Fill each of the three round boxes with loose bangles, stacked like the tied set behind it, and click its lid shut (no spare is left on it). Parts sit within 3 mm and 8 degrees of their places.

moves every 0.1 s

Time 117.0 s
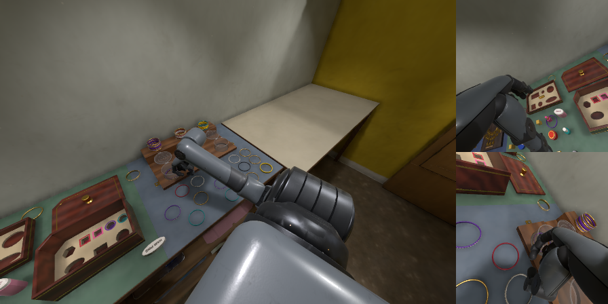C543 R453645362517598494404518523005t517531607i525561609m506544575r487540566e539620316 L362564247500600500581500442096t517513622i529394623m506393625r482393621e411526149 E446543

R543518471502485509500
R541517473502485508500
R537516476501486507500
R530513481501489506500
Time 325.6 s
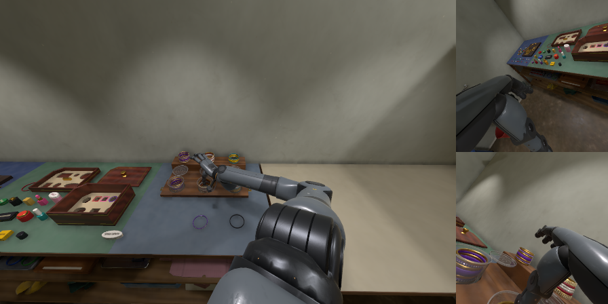C533 R457640416440566546459426553096t517468610i531625611m506626612r480625609e564594332 L361567231500600500587500451096t517513622i529394623m506393625r482393621e420529138 E440533

R500504499501500501500
hold
hold
R504509498500500499500
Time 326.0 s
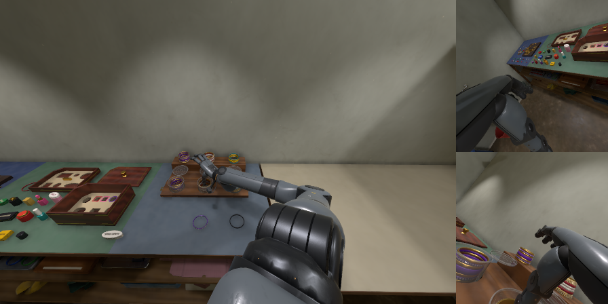C533 R457641416440565546459425552096t517468610i531625611m506626612r480625609e563597331 L361567232500600500587500451096t517513622i529394623m506393625r482393621e420529138 E440533

R508518496500500498500
R510517494
R510510492501501500500
R509504491
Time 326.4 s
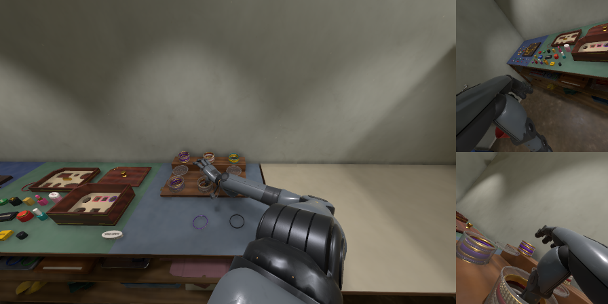C533 R462647413441566547458426552096t517468610i531625611m506626612r480625609e564603325 L361567232500600500587500451096t517513622i529394623m506393625r482393621e420529138 E440533

R507502493
R504500497
R500500499500499501500
R495497505503499503500
